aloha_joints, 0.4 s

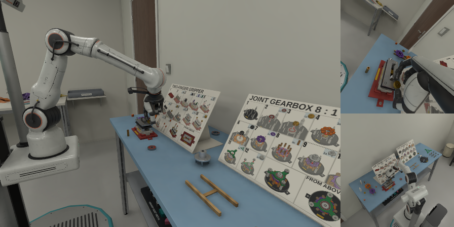R joints 27 18 99 13 90 -142, 557 -98 74, 2 3 -100, 27 96 3, 13, tips 15 41 155, 35 86 157, 9 63 99, -14 59 88, -31 58 79. Torso joints 417. Base. Camera 232 -1001 387, 43 86 -26, 89 -45 -1
[0.464, 0.318, 1.720, 0.228, 1.566, -2.480, 0.09, 0.015, 0.041, 0.155, 0.035, 0.086, 0.157, 0.009, 0.063, 0.099, -0.014, 0.059, 0.088, -0.031, 0.058, 0.079, 0.417, 0.000, 0.000, 0.000]

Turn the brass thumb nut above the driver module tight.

[0.464, 0.319, 1.720, 0.229, 1.564, -2.479, 0.00, 0.014, 0.054, 0.153, 0.035, 0.074, 0.154, 0.009, 0.063, 0.099, -0.014, 0.059, 0.088, -0.031, 0.058, 0.079, 0.417, 0.000, 0.000, 0.000]
